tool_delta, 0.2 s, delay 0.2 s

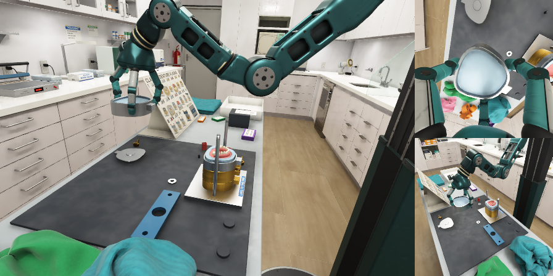R -188 155 605, -12 99 0, 93 11 -36, 90, tips 0 -56 152, 44 26 152, -46 27 152. Base. Camera 1287, 2 38 93, 100 -5 0

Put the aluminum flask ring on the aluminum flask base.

R536599491499499501485t500535493i456477483m545475483 B500500500
